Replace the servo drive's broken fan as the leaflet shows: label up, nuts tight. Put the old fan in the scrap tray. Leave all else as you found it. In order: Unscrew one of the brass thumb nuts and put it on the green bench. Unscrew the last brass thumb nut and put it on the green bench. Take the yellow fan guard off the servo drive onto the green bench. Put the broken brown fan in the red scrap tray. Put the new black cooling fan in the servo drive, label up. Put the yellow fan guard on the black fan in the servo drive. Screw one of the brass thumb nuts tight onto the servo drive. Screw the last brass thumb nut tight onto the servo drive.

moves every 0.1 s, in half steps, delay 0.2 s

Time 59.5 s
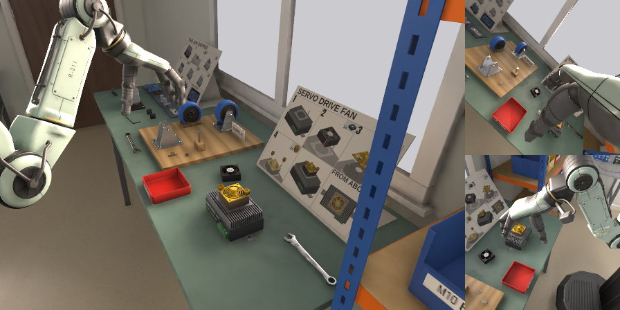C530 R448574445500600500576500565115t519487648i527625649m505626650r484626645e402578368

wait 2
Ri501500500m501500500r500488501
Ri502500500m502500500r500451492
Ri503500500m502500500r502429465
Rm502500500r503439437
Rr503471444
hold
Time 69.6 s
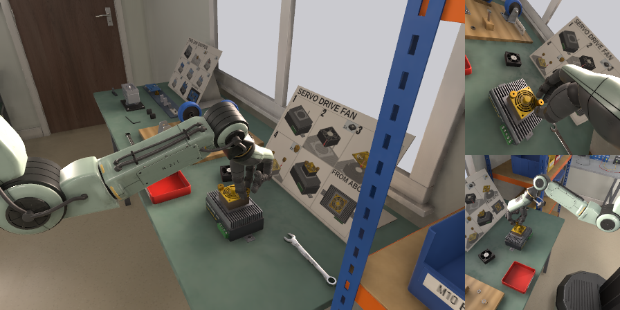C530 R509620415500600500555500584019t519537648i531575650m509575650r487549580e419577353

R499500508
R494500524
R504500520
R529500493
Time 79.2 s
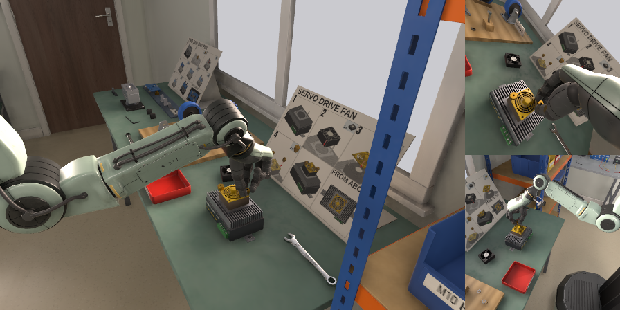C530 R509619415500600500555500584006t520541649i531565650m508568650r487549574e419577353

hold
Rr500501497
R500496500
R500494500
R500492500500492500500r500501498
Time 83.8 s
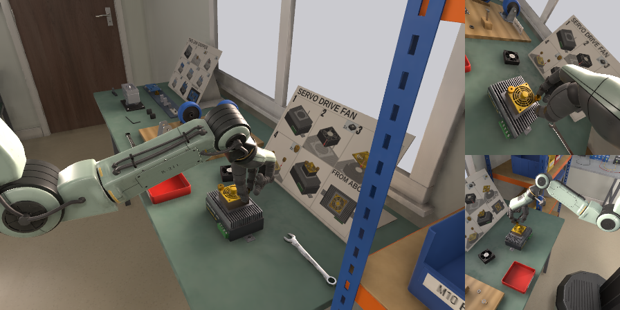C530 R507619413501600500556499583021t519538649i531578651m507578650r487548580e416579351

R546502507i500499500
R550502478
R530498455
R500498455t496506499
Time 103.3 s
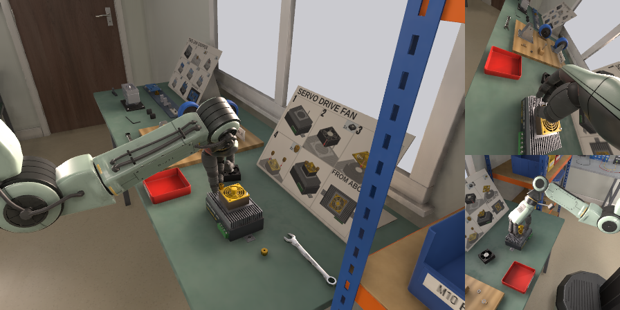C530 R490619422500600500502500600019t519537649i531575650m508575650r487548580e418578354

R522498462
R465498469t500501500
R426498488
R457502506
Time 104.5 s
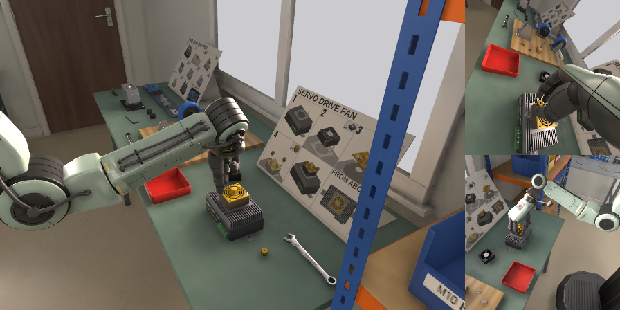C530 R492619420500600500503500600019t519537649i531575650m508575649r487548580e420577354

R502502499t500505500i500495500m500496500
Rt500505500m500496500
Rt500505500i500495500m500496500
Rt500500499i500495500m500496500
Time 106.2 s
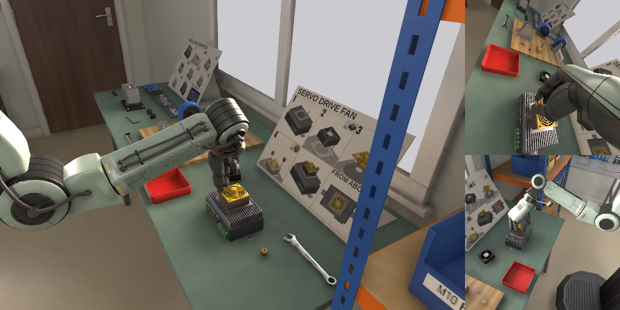C530 R492619420500600500503500600005t519542648i531567650m508566649r487549574e420577354

R500492500500488500500i499495498r500501497
R500492500500484500500t501508498i499494498m500497499r500501497
R502494499500482500500t500509498
R500496500500482500500t500510498i499494498m500496499r500501498
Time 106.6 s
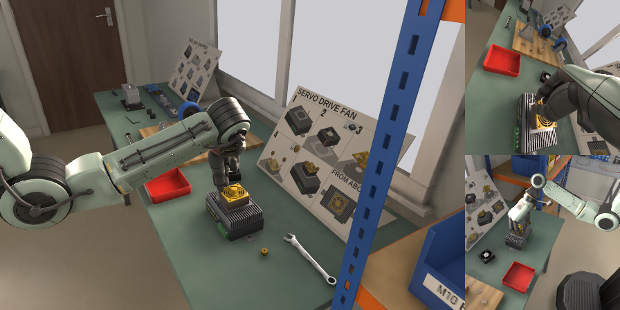C530 R492619420500600500498500600005t520542648i531567650m508566649r487550571e421576355

R500500500500482500500m500496498r500502499
R500494500500486500500t501509497
R500482500i498494498
R502472490
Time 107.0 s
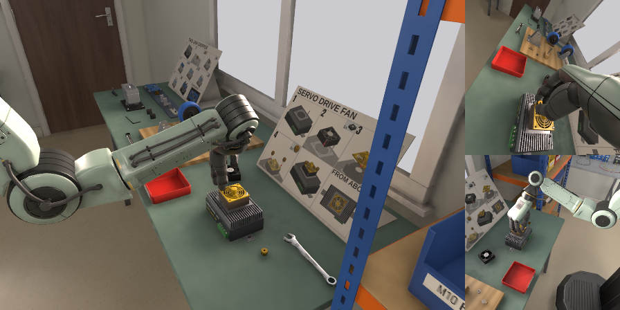C530 R493618420500600500483500599004t519542648i531566650m508566650r487551568e426575356

R507466478500502500500
R514476458498506501500
R523498438500510503500
R528514423501512502500
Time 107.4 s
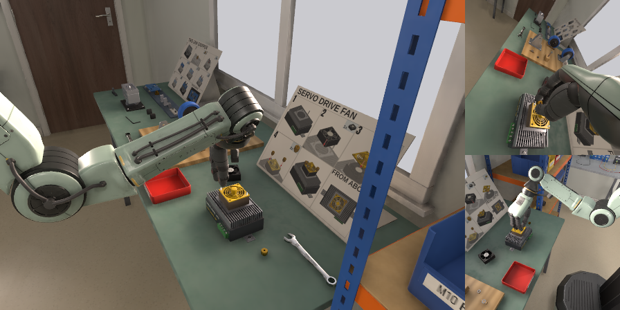C530 R493612418500600500483500598005t519542648i531566650m508566649r487552568e427574356

R530518413500512500500
R530520410499512498500
R532520411497514500500
R530530418498512501500
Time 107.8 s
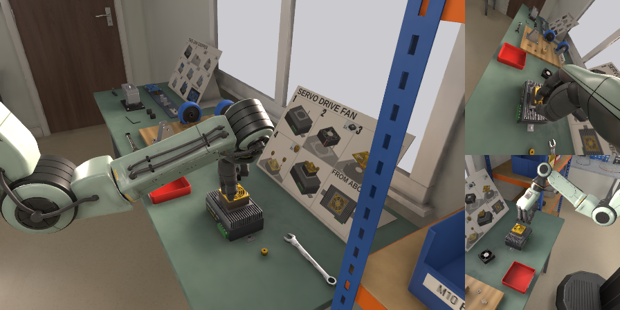C530 R500614399500600501492499600005t519542648i531566650m508566649r487552568e426576348

R525546428500510500500
R519558446499508498500
R511564470
R504562489497502500500
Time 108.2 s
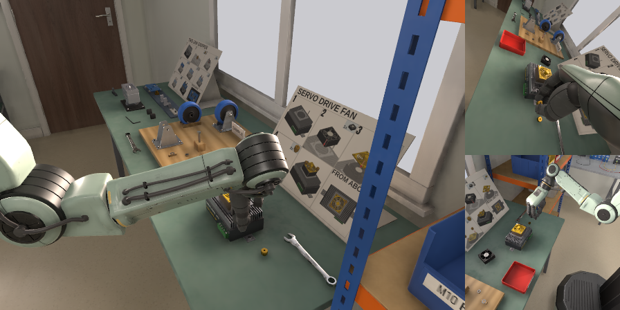C530 R506621383499600501500499600005t519542648i531566650m508566649r487552568e426576343

R500556497
R500548500
R500538500
R498526501
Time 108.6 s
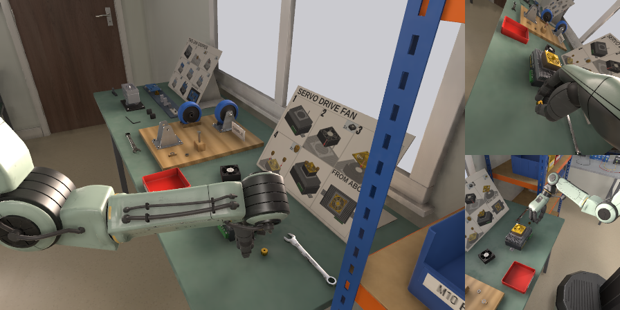C530 R507634379499600500502500600005t519542648i531566650m508566649r487552568e426576342

R498518501
R500510500
hold
Rt502509497i499493497m500497499
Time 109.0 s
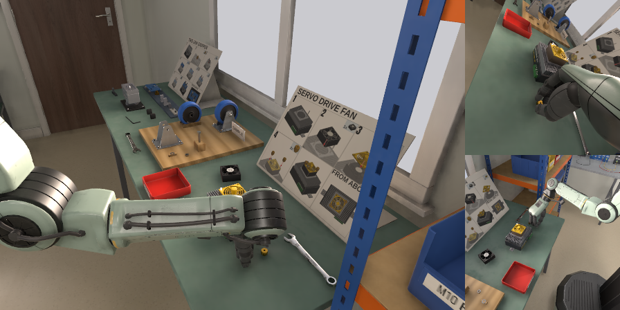C530 R507641379499600500502500600005t519542648i531566650m508566649r487552568e427576342

hold
hold
R498502501t501505499i499497499m500498499
Rt500500501i500501500m500500499
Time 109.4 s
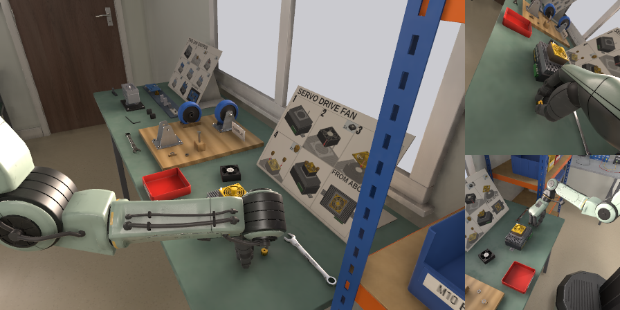C530 R507642379499600500502500600004t519542648i531565650m508566650r487552568e427576342

Rt500499500
Ri500501500m500501500
Rt500499499i499501500m500501500
Ri499502500m500502500
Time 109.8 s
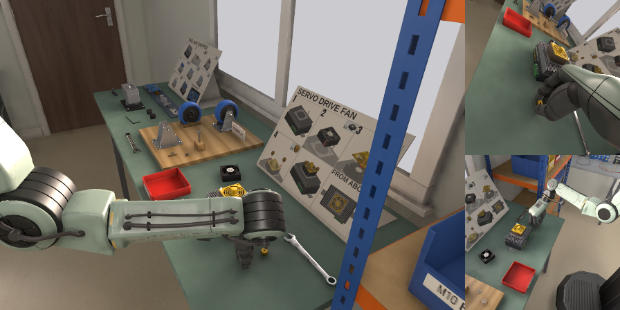C530 R507642379499600500502500600007t519540648i532567650m508567649r487552568e426576342

Rt500495500i499506500m500506500r500500501
R500498500t500493500i500511500m500511500r500498505
R500482500i500509500m500509500r500499506
R500462500t501498501i500504501m500504501r500499506
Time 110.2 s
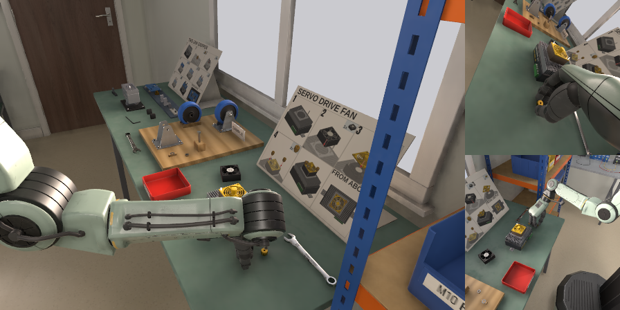C530 R507642379499600500502500600014t519538648i531571650m508571649r487552568e426576342

R500442500r500499506
R500426503500502500500t501502501i500499500r500498505
R499416511500510500500r500498504
R497418524500518500500
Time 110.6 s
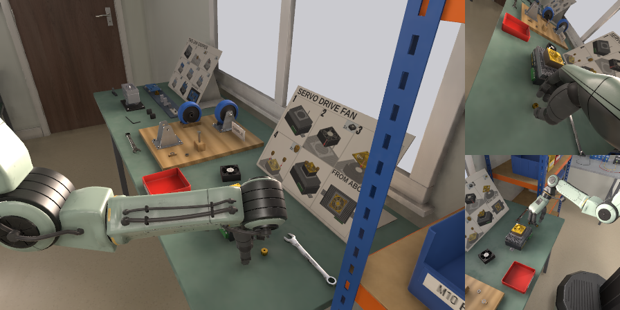C530 R507632379500600500503500600024t519534649i531577651m508577650r487550576e426576342

R495442536500526500500r500500502
R493468543501534502500r500500501
R491482545501536502500
R493486543500534500500
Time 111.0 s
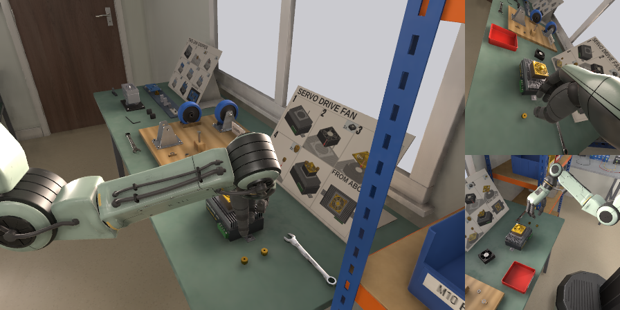C530 R506618384501600500515500599022t519535649i531577650m508577650r487548579e423577343

R493488543500534500500
R494486545502534499500
R491488545502534499500
R491488545502534499500
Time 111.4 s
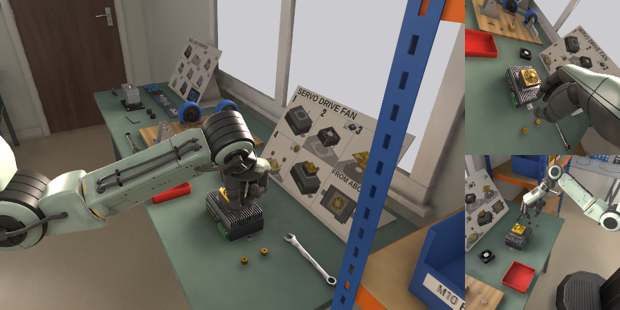C530 R505614393499600499542501591022t519535649i531577650m508577650r487549580e416579346

R493488543500534500500
R493486543500536500500
R491486545500536497500
R491488545500534497500
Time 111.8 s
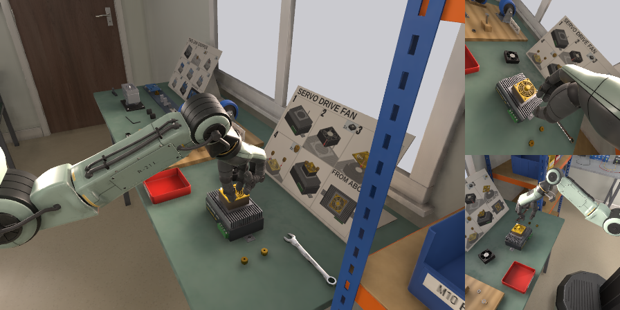C530 R503611405499600500567501574022t519535649i531577650m508577650r487549580e410580349

R493490543500532500500
R494496539500530500500
R497520530500522500500
R497544518500514500500
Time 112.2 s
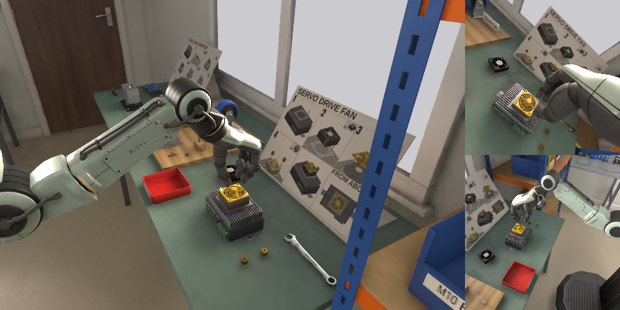C530 R501609413500600500582500557022t519535649i531577650m508577650r487549580e409580351

R498550507
R498540501
R499524498
R499512498
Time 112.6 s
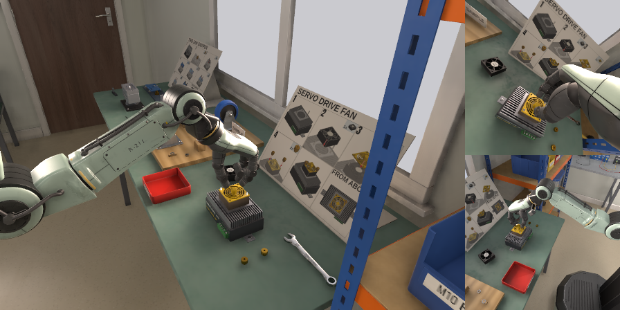C530 R501616418499600499589501546022t519535649i531577650m508577650r487549580e408580353

hold
R500502500
hold
hold
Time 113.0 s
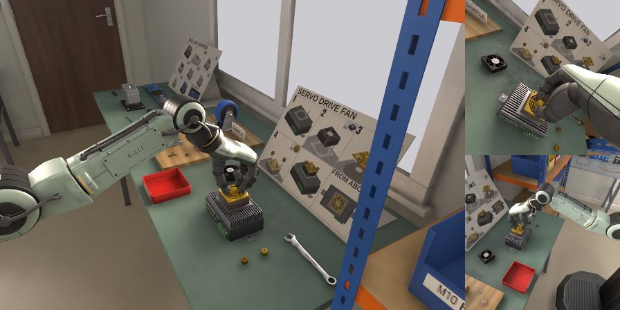C530 R501620418500600500589500546022t519535649i531577650m508577650r487549580e407581352

Rt500503500i500498500m500497500
Rt500506500i500495500m500494500
hold
Rt500506500i500495500m500494500
Rt500505500i500495500m500494500
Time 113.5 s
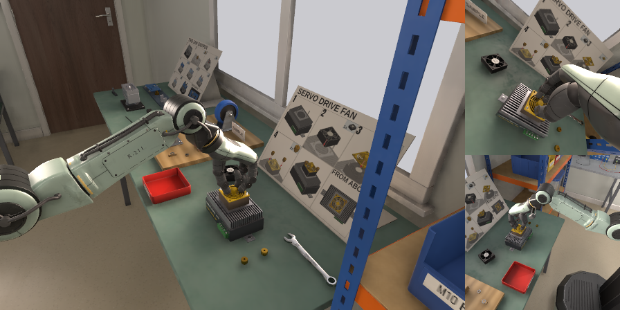C530 R501620418500600500589500546015t520539649i531574650m508573650r487549580e407581352

Rt500503500i500495500m500494500
Rt500500499i500495500m500499499
Ri500494500
Ri500494500
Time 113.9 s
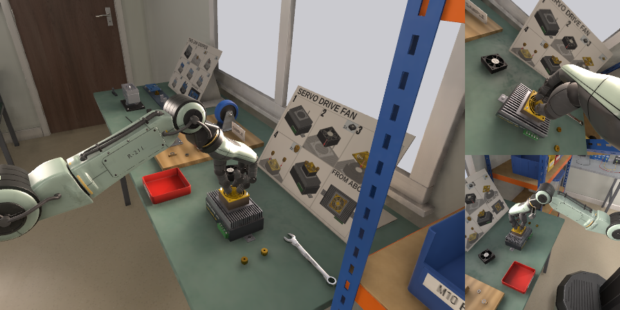C530 R501620418500600500589500546008t520541650i531568650m508569651r487549580e407581352

Rt500507499i499499499m500495499r500500499
Rt501512497i499499498m499493498r500500496
hold
Rt501510498i499498499r500500496
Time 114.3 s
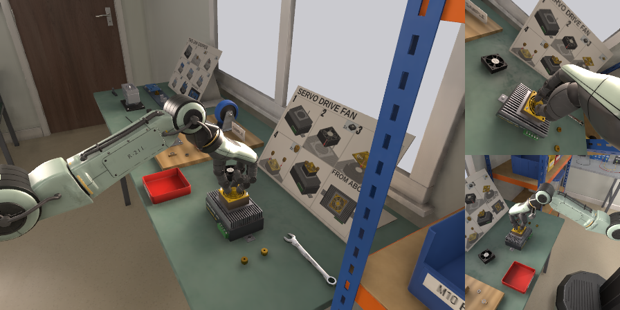C530 R501620418500600500589500546006t520541649i531566650m508568650r487549578e407581352

R500500500i499497499r500500497
Rt500508498r500500497
Rr500500497
R500496500r500501497
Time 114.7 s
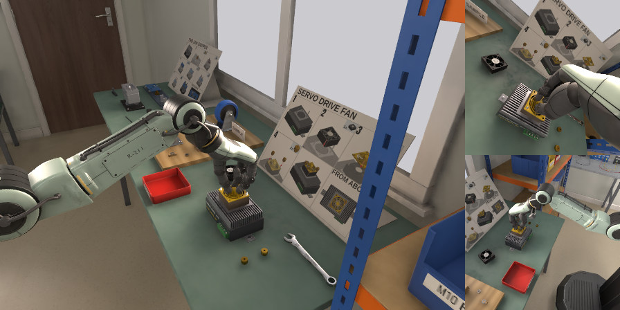C530 R500620418500600500589500547005t520543649i530567650m508568650r487549574e407581352

R500492500
R500482500r500501497
R500474500
R497462500
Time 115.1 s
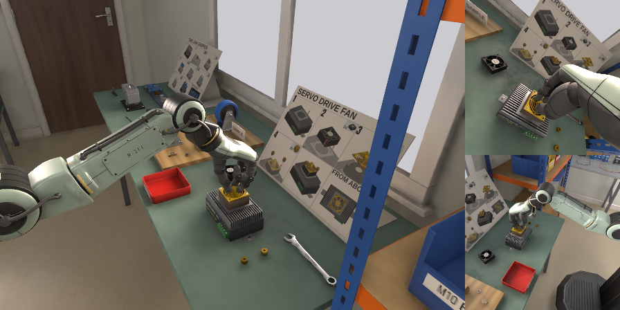C530 R500618418500600500589500546005t520543649i530567650m508568650r487550571e407581352

R489456499r500502499
R462470499
R434492497t500509498i499496499r500501499
R415510494t500510497i499495498
